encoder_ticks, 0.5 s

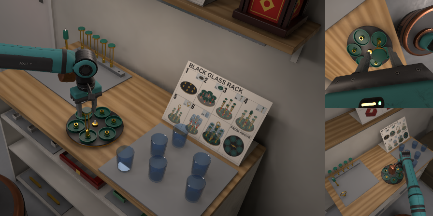R joints 52 -3 100 0 82 -114, 408 -452 162, 0 0 -100, -88 47 0, 50. Base. Camera -449 -1083 1064, 73 27 -63, 43 -90 11
2645,2019,3189,2047,2985,746,50,0,0,2048

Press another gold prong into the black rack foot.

2594,2033,3123,2051,3032,780,50,0,0,2048
